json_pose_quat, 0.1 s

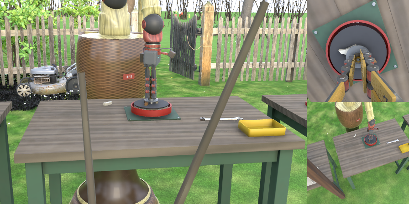R 538 -58 86, -1 0 -100, 75 -67 0, 11. Base. Camera 1823 -777 455, -84 48 -27, 49 87 2
{"arm": {"position": [0.538, -0.058, 0.086], "rotation": [0.000, 0.912, 0.409, -0.003], "gripper": 0.011}, "base": [0.000, 0.000, 0.000]}

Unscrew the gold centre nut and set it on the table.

{"arm": {"position": [0.538, -0.057, 0.087], "rotation": [-0.001, 0.786, 0.618, 0.001], "gripper": 0.007}}
